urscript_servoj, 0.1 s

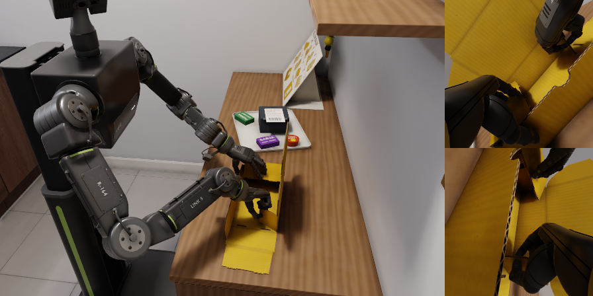R joints 31 30 -57 103 8 -58 1, 538 -86 31, 44 -32 -84, 62 79 2, 0, tips 14 30 91, 16 41 92, 5 38 51, -8 36 47, -18 35 43. L joints 23 31 -56 118 -5 -73 51, 480 76 60, 26 5 -96, -95 21 -25, 71, tips 14 -4 105, 17 -82 106, 4 -92 105, -10 -90 102, -24 -87 86. Torso joints 753. Base. Camera 526 -858 801, -12 82 -56, 99 13 -2
servoj([0.5335, 0.5174, -0.9927, 1.7893, 0.1332, -1.0076, 0.0144]) # right
rq_move(255) # right
set_thumb([0.014, 0.030, 0.091]) # right
set_index([0.016, 0.041, 0.092]) # right
set_middle([0.005, 0.038, 0.051]) # right
set_ring([-0.008, 0.036, 0.047]) # right
set_little([-0.018, 0.035, 0.043]) # right
servoj([0.4101, 0.5447, -0.9736, 2.0524, -0.0949, -1.2730, 0.8814]) # left
rq_move(32) # left
set_thumb([0.014, -0.004, 0.105]) # left
set_index([0.017, -0.082, 0.106]) # left
set_middle([0.004, -0.092, 0.105]) # left
set_ring([-0.010, -0.090, 0.102]) # left
set_little([-0.024, -0.087, 0.086]) # left
set_torso([0.753])
set_base([0.000, 0.000, 0.0000])

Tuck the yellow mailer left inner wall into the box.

servoj([0.5336, 0.5167, -0.9935, 1.7837, 0.1350, -1.0047, 0.0136]) # right
set_thumb([0.019, 0.054, 0.074]) # right
set_index([0.022, 0.021, 0.071]) # right
set_middle([0.005, 0.038, 0.052]) # right
set_ring([-0.009, 0.035, 0.047]) # right
set_little([-0.018, 0.035, 0.042]) # right
servoj([0.4221, 0.5875, -0.9847, 2.0543, -0.0440, -1.1722, 0.8321]) # left
rq_move(63) # left
set_thumb([0.015, -0.011, 0.105]) # left
set_index([0.017, -0.083, 0.106]) # left
set_middle([0.004, -0.089, 0.105]) # left
set_ring([-0.010, -0.089, 0.102]) # left
set_little([-0.024, -0.088, 0.086]) # left
set_base([0.000, 0.000, -0.0002])
